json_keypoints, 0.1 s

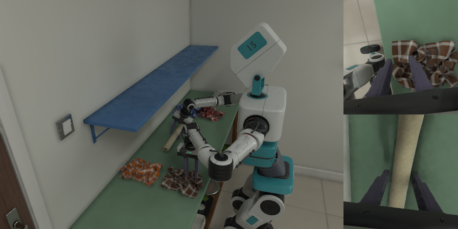R 596 -193 27, 39 1 -92, -92 0 -39, 53. L 322 303 118, 0 0 -100, 100 0 0, 38. Base. Camera -15 1346 999, 34 -83 -44, -93 -36 -4
{"right": {"points": [549.7, -193.3, 137.4, 630.1, -192.6, 41.0, 562.5, -192.7, 12.5]}, "left": {"points": [322.0, 302.4, 238.2, 350.9, 302.7, 118.2, 292.9, 302.4, 118.2]}, "base": [0.0, 0.0, 0.000]}

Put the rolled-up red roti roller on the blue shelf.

{"right": {"points": [550.6, -193.2, 136.7, 612.7, -192.4, 32.7, 582.0, -192.5, 19.7]}, "left": {"points": [321.9, 302.4, 238.2, 350.9, 302.6, 118.2, 292.8, 302.4, 118.2]}, "base": [0.0, -0.1, 0.000]}
